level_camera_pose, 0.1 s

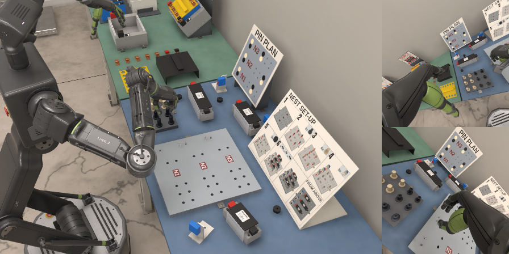R -103 1003 1160, 0 100 -1, 85 0 53, 28, tips 15 25 124, 24 68 125, 6 68 125, -10 40 67, -21 39 60. L -308 740 1318, 0 100 0, -85 0 -53, 96, tips 15 12 123, 21 -106 124, 4 -106 125, -13 -107 122, -28 -104 102. Base. Camera 1174, 0 69 73, 100 0 0
R474751540500600499585500553028t500500500i500500500m500500500r500500500l500500500 L423685579500600500415500447096t500500500i500500500m500500500r500500500l500500500 B500500500

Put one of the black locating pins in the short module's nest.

R474753542500600499585500553027
